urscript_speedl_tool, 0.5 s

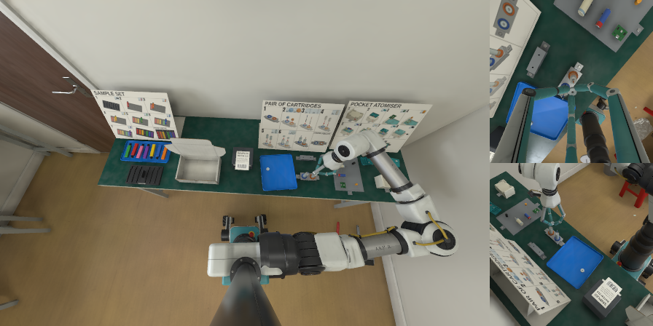R 379 825 268, -1 100 0, 0 0 -100, 14, tips 0 -11 199, 13 7 199, -12 7 199. Base. Camera 940, -1 93 36, 100 1 0

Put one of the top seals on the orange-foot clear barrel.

speedl(in_tool([0.013, -0.001, 0.005, 0.00, 0.01, 0.00]), a=5)
rq_move(255)
set_thumb([0.000, 0.000, 0.000])
set_index([0.000, 0.000, 0.000])
set_middle([0.000, 0.000, 0.000])
set_base([0.000, 0.000, 0.000])
